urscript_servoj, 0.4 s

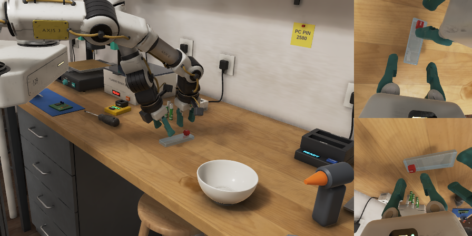R joints -14 82 28 46 -15 48 -101, 551 120 73, -1 30 -96, -79 -59 -17, 31. L joints -36 57 -12 104 -67 17 131, 481 72 61, 38 28 -88, 60 -80 1, 61. Torso joints 807. Camera 517 -959 510, 0 93 -37, 100 1 5
servoj([-0.2510, 1.4335, 0.4898, 0.8088, -0.2629, 0.8455, -1.7643]) # right
rq_move(146) # right
servoj([-0.6207, 1.0028, -0.2030, 1.8172, -1.1621, 0.3048, 2.2883]) # left
rq_move(39) # left
set_torso([0.807])

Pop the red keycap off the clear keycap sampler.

servoj([-0.2908, 1.5503, 0.4923, 0.6460, -0.2618, 0.8823, -1.7930]) # right
servoj([-0.5847, 1.1312, -0.2074, 1.7112, -1.1948, 0.2721, 2.3143]) # left
